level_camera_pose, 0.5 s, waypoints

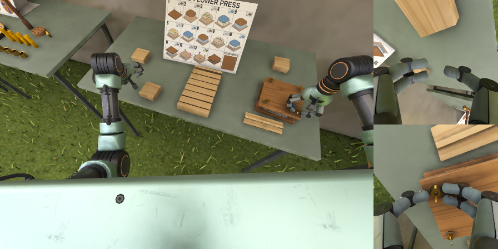R 472 551 336, 1 100 0, -80 1 60, 21, tips 0 -20 129, 12 18 130, -12 19 131. L -251 526 510, -1 82 58, -80 34 -49, 24, tips 0 22 129, 12 -20 131, -12 -20 130. Base. Camera 613, 0 89 45, 100 0 0
R618638334501600500420501560021t500500500i500500500m500500500 L437632378499582558420534451024t500500500i500500500m500500500 B500500500

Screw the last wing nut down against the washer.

R618638334500600500422500562005t500508501i500492501m500491500 L437632378499582558420534451025
